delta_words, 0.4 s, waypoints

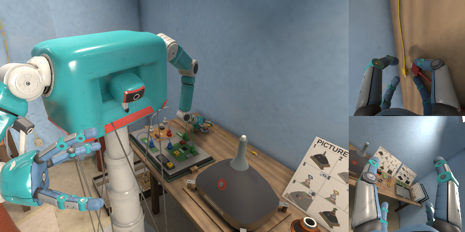R -134 264 303, 96 7 27, 27 -1 -96, 126, tips 0 -73 123, 72 0 123, 0 72 123, -72 0 123. L 213 780 1326, 74 56 36, -4 58 -81, 46, tips 0 29 123, 30 0 123, 0 -31 123, -28 0 123. Base. Camera 801, 0 47 88, 100 0 0

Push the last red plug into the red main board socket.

R right 1 L right 1 down 3 near 1 tipnear 1 ccw 1 close 23t500489500i489500500m500512500r511500500 B500500501
